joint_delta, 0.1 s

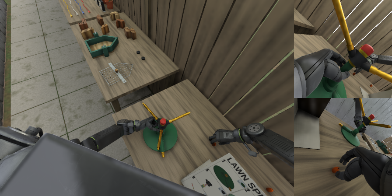R joints 48 47 -92 63 126 -49 -109, 430 -263 41, 0 1 -100, -12 99 1, 27, tips 13 19 104, 20 59 105, 6 59 105, -8 34 56, -18 33 50. L joints 4 20 -34 62 143 -52 -46, 390 38 99, -19 -98 -4, -98 19 -1, 16, tips 13 -25 104, 21 -53 105, 5 -53 105, -9 -36 47, -18 -35 43. Torso joints 912. Base. Camera 121 22 769, 52 19 -83, 33 -94 0

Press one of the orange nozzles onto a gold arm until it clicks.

R480471512448508491468491t500505500i500495500m500496500r500500500l500500500 L499501501501501500500485t503482494i498511496m500511495r500500500l500500500 B500500500
